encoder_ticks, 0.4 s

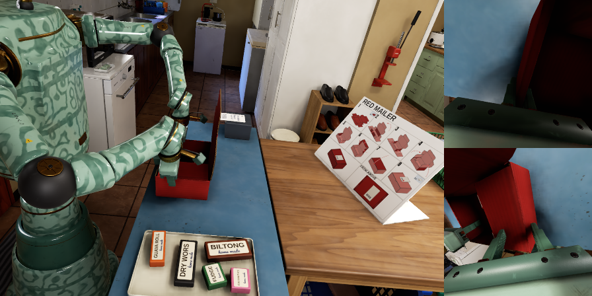R joints 64 43 -73 104 103 -79 79, 452 -112 81, 5 45 -89, -1 -89 -46, 53. L joints 99 21 -127 96 105 -64 92, 454 118 22, 6 1 -100, -1 -100 -1, 9. Torso joints 407. Base. Camera 522 -878 628, 8 86 -50, 99 -2 12
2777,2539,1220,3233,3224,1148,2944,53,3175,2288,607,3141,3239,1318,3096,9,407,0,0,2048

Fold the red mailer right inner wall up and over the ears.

2849,2430,1099,3187,3161,991,3122,45,3172,2278,601,3135,3237,1313,3105,0,406,0,0,2048
